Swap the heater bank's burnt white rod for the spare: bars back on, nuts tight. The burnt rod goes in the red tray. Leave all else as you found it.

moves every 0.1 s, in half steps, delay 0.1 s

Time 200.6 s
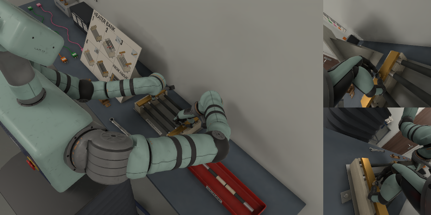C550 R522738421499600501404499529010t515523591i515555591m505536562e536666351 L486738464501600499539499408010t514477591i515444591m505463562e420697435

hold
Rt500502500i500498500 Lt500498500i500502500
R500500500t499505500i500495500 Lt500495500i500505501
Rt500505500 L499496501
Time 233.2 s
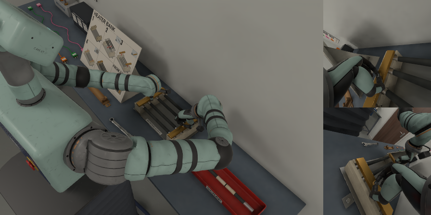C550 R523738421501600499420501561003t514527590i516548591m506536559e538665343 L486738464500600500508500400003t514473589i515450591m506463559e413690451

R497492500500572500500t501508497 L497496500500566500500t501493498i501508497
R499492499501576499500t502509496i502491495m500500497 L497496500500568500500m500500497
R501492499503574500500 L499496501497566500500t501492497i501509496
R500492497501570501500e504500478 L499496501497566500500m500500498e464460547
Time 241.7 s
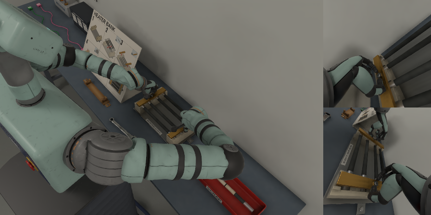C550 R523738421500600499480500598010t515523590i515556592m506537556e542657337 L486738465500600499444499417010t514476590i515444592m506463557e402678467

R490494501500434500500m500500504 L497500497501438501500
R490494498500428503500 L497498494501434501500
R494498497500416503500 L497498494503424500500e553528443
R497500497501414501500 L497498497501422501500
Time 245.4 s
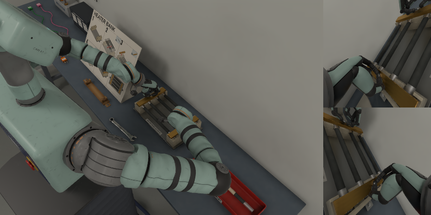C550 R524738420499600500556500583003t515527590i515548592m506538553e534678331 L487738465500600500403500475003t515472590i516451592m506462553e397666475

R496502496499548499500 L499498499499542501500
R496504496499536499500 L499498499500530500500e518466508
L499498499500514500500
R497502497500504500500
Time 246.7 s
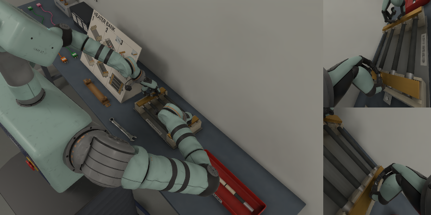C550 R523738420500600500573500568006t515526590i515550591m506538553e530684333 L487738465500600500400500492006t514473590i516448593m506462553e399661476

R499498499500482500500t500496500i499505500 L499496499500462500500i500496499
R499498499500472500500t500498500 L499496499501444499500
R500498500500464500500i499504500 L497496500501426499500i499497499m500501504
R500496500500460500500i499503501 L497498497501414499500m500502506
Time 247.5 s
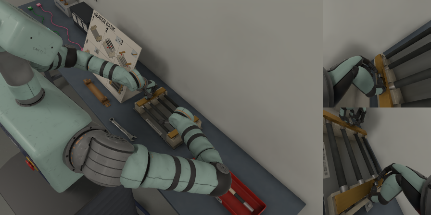C550 R523738420500600500531500595011t515523590i514556592m506538553e537673330 L486738465500600499460499408010t514476590i515444591m505464561e405681464

R499498499500480500500i500499500 L497498497503460500500
Ri500498500 L497498497501480501500
Ri500498500
L497498500
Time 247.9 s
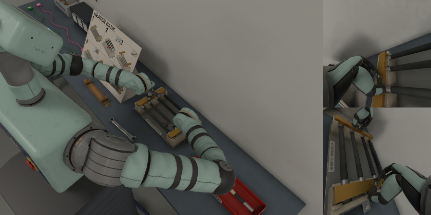C550 R524738420500600500522500597010t515523590i515554592m506538553e538671330 L486738465500600500478500402010t514476590i515444591m505464562e409684460

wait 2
Rt500501500i500498500m500499507 Lt500499500i500502500
R497500500t500504501i501495500m499499509 Lt500496500i500505500
L499498499500502500500
R496500498500502500500t500504500i501495500 L499500499500504500500i500505500e503494506
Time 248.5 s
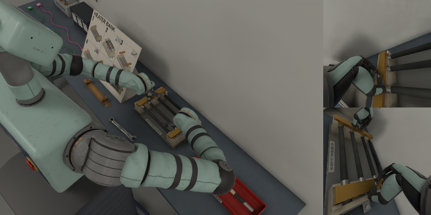C550 R523738421500600500523500597006t515525590i515551591m505536560e537671330 L486738465500600500478500403007t514475590i515447592m505464562e409684460

R497500497500508500500t500501500i500501500 L499500499501506499500t500500501i500505500e500492508
R497500497500514500500t500501499i500497499 L497498500500512500500t500503500i500505500
R499498499500524500500t501505497i501494497m500500498 L497498500500524500500t500501499i500501499
R499498499500536500500t501507496i501491496 L499500499500538500500t501496498i501503498m500499499
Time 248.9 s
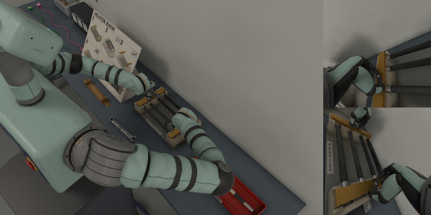C550 R523739420500600500531500595005t514526590i515550591m505537562e536674330 L486738465500600500470500405005t514475591i515451592m505464562e407682463

R499498496499552499500m500500497e480534511 L499498499500552500500t501492497i501506496m501500497
R496498496499564499500t501508497i501491496m500500497 L497496500499562499500t501492497i501507496
R494498497501570499500 L497496500497570500500t501492497i502508496m500500497
R494498497501574499500m500500497 L500496500500574500500m500500497e473454533
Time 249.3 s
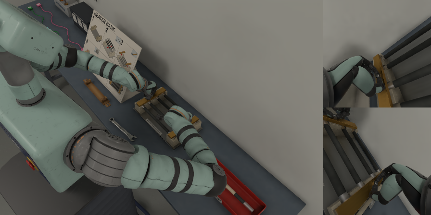C550 R524739420499600500567501574003t515527590i515550591m505537558e530683333 L487739465500600500433500425003t515473590i515451591m506464559e400675470

R494498497499574499500 L500496500499572499500i501509496
R494500497499568499500e447546540 L500496500497568500500m500500497
R494500497501560499500i502491495m501500498 L499496499500560500500i501509496
R494500500499552499500 L497498500500550500500
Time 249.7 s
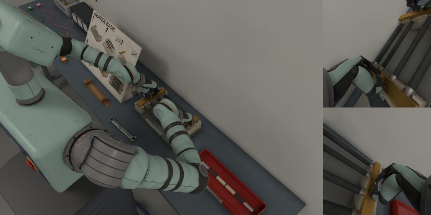C550 R523739419500600500595500530003t514528590i515549591m505537556e519694340 L487739465500600500405500470003t515473590i515451591m505464556e398665475

R494498500499540499500 L499498499499540499500t500492496m500500498
R494498500500528500500m500501498 L497498497499530499500
R496498498500516500500 L496498498500516500500
hold
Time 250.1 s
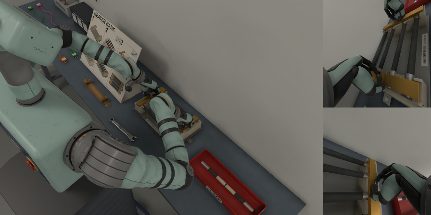C550 R523739419499600500600500504002t514528590i516549591m506537554e512698344 L487739465500600500400500496003t515472590i516451591m505464554e399660476

Lm500499499
hold
Rt502505498i501493497 Lt500494497i501507496
R496500501t500502499i500498499 L496496498t500498499i500503499
R496502501500498500500t500499500i500501500 L496496498499496501500t500501500i500499500m500501501
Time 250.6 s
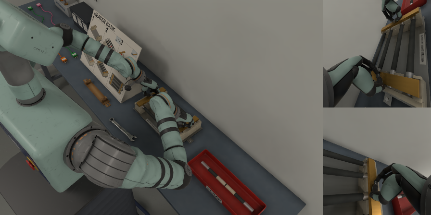C550 R523739419500600500600500502003t514528590i516549591m506538553e511699345 L487738465500600500400500498003t515472590i516451591m505463553e400660476

R497502500500494500500t500499500 L497496500499492501500t500502500i500499500
R497500500500488500500t500498500i500502500 L497496500500488500500t500503500i500498499
R497500500500478500500t500497501i500503501e530482488 L499496499500478500500t500503500i500498499
R499500499500466500500t500496500i500504501 L499496499500468500500t500503500i500497499
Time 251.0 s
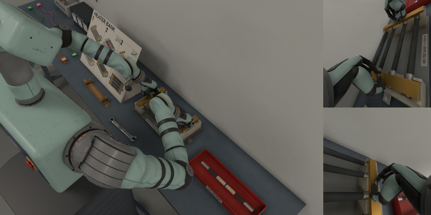C550 R523739420500600500600500509006t513526590i516551591m506538553e512698344 L487738465500600500400500491006t515474590i516448592m505464554e399660476

R500498497500448500500 L500496500501450499500
R501498499499430501500t500497500 L499496499503430500500i500497500m500500503e501546480
R503496500499418501500t500499500i500502501 L497496497501416501500i499498501m500500505
R503496500501410501500t500501500i499502501e564428460 L497498497501410499500t500500501m500500505
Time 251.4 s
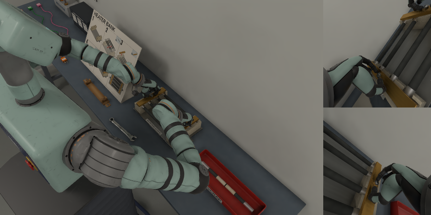C550 R523739420501600499582500558011t514522590i516554591m506538553e527687335 L486738465499600499419499442010t515476590i516445591m505464556e399671472

R501496501501410501500 L499498496503410500500m500500505
R501494501500416503500 L499498496503416500500m500500504
R500494500501432501500 L497500497503434500500e541532462
R499496501501452501500 L497500497501454501500
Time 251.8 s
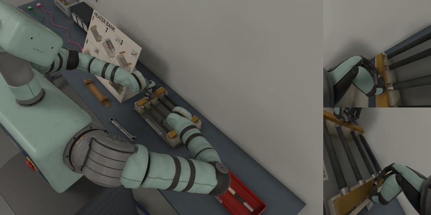C550 R523738420501600500534500594010t513524590i515555591m506538553e537673330 L486738465501600499467499406010t515476591i515444592m505464562e406681463

R499496501501474501500m500499503 L499498499501474501500
hold
hold
hold
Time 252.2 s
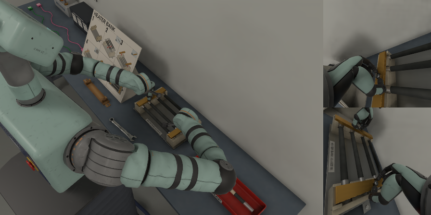C550 R523738420500600500523500597009t513524590i515555592m506537556e538671330 L486738465500600500478500402010t515476591i515444592m505464562e409683461

Rm500500502 Li499500500
Rt501504501i500495500m500500507 Lt500495500i500505500
R497500500 L497496500
Ri500495500 L497498500500502500500i501505500
R497500497499502499500t501498500i501495500 L497500500t500503500i501505500
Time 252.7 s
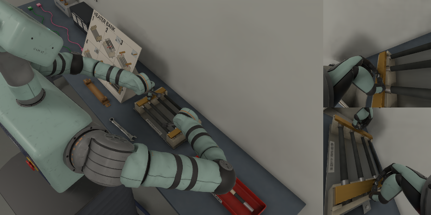C550 R523738420500600501523499597005t514526591i515551591m506536562e538671330 L486738465500600500477500403004t515473591i515449592m505464562e409683461

R497500497499504499500t500499499i500499499 L497500500500504500500i501505500
R497500500500510500500t501503498i501496498m500500498 L497500500500510500500t500499498i500503498
R497498497500518500500t501507497i501493496m500500497 L497500497500520500500t500494497i500505497m500500498
R497496497500530500500t501508497i501493497 L499498496500530500500t500491496i501507496m500500497
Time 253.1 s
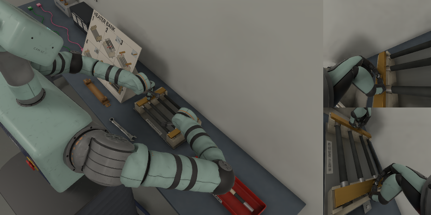C550 R524739421500600500529500596004t515526590i515550591m506537562e537672330 L486739465500600500472500404005t515475590i515451591m505464562e408682462

R497498497500544500500t501508497i502492496m500500497 L497496497500544500500
R497496497500558500500i502492496m500500497e475538515 L499496499499558499500t501492497i502509496m500500497e470466533
R496496496500568500500t501508497 L499498499499566499500m500500497
R494498497500572497500m500500497 L499496499500572500500i502510495
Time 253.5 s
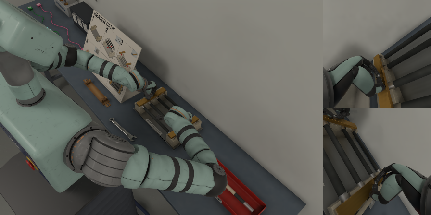C550 R524738420499600500567501574002t514528590i517549591m506537557e532681332 L487738465500600500433500425003t515473590i516451591m505464558e401675469

R494498497500574497500i500491496 L499496499499574501500m500500497
R494498497500572500500e450550540 L500498500497572500500e488452528
R494498497499564499500m500500498 L499498499499564499500
R494500497499556499500 L499498499500554500500i501509495m500499498
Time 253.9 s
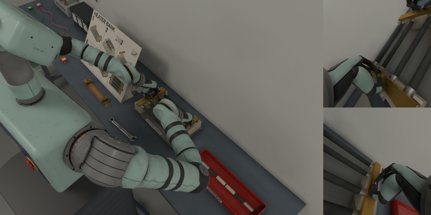C550 R523738420500600500595500530002t514528590i515549591m506537555e521692340 L487738465500600500405500470003t516473590i516451592m505464555e398666475

R496500498500546500500 L497498497500546500500
R496500498499534499500m500501498 L497498497500536500500
R496500498499522499500 L496500496500522500500
R494500497500510500500
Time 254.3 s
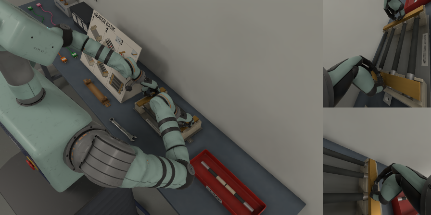C550 R523738420500600500600500503003t513528590i515549591m506537553e512698345 L487738465500600500400500497004t517473590i516451592m505463553e400659477

L496500496
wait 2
R496500498t501504499i501496498 L496498496t499496498i500505497
R496502498500498500500t499500500i500499500 L496496496t500501500i500501500
R496502498500494500500t500499500i500501500 L496496496500494500500i500499500
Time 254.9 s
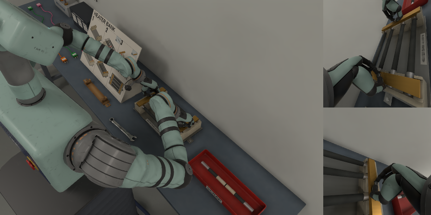C550 R523739420500600500600500502003t513528590i515549591m506538553e512698345 L487738465500600500400500497004t517473590i516450592m505463553e400659477

R497500497500488500500t500498500i500502501e520486495 L497496497500488500500t500502500i500498500
R497500497500478500500t500497500i499503501 L499498499499478501500t500503500i500498499
R499500499500466500500t500497500i499503500 L499498499500466500500t500504500i500498499
R500500497500448500500i499504500 L499496499501448501500t500502500i500497499
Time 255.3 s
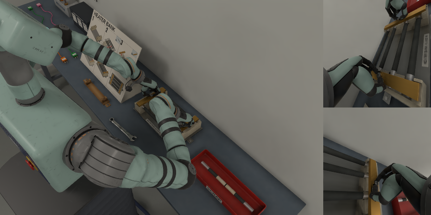C550 R523739420500600500599500512006t513526590i515551591m506538553e515696343 L487738465500600499401500488007t517474590i515448592m505463553e399661476

R501498499499430501500 L499494499501428501500i500498500e504544480
R503496500499414501500t500499500i499503501 L497496497501414499500t499500500i500498500m500501503
R503496500501406501500e565426456 L497498497501406499500m500501506
R503496500501408501500 L499498496503408500500t498500500i499499500m500501506
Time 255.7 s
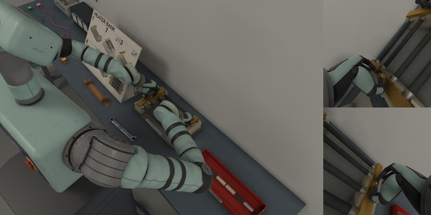C550 R523739420501600499575500566010t513524590i515555591m506538553e531682333 L486738465500600499425499433010t516476590i515445591m505463555e400674470

R500494500500414503500 L499498496504416502500m500500505e550544454
R500496500500430503500i500500501 L499498499503432500500m500500504
R500496500501450501500i500501500m500500502 L499498499503450500500
R499496501501474501500m500499502 L496498498501472501500
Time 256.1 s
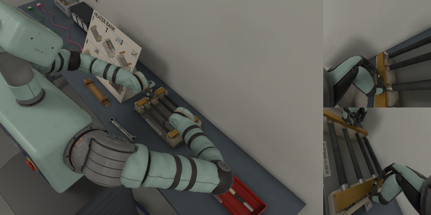C550 R523738420501600500530500595010t513524590i514555591m506538553e537672330 L486738465500600499469499405009t515476590i514445591m505464561e407681463

Rm500499503
Rt501500500i500499500m500499504
Ri500499500m500500505 L499498499
Rm500500505
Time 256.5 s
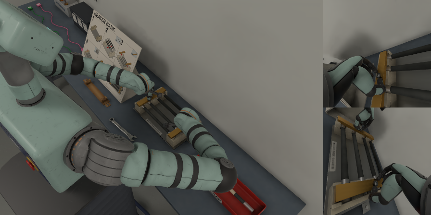C550 R523738420500600500519500598010t513524590i514556591m506537556e538669330 L486738465500600499482499402009t515476590i514444591m505464562e409683460

R499498499t501502501i500498500m499500505 Lt500498500i500503500
R499500499t501504500i501495500 Lt500496500i501505500
Rt501504500
R496500498t500503500i500495500 L497500500i501505500
